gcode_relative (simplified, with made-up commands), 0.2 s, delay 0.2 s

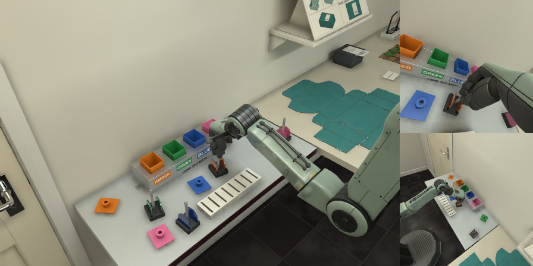R 601 -58 94, 6 -1 -100, 89 -46 6, 0, tips 20 47 149, 31 64 150, 9 62 150, -14 49 74. Base. Camera 34 570 843, 57 -54 -62, -71 -70 -4

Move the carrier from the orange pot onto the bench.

G91 G1 X-1.0 Y-0.5 Z-3.3 A0.0 B0.0 C0.0 S13.9
M100 (thumb) -0.2 -9.9 0.8
M100 (index) 1.0 8.0 1.6
M100 (middle) -0.2 9.1 1.0
M100 (ring) 0.0 -1.0 4.7
